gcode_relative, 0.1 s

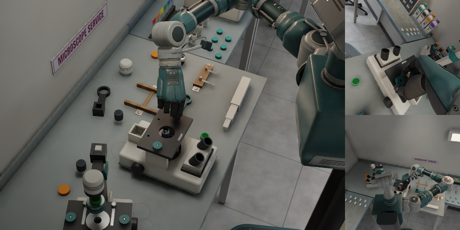R 416 -103 153, -1 1 -100, -21 98 1, 12, tips 18 28 124, 15 65 125, 7 45 69, -10 42 62, -21 40 56. Base. Camera 385 862 1186, 3 -68 -73, -99 -9 5

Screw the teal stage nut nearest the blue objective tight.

G91 G1 X0.0 Y0.0 Z0.0 A0.0 B0.0 C0.0 S15.4
M100 (thumb) -5.1 0.9 -0.3
M100 (index) 4.5 -0.6 0.0
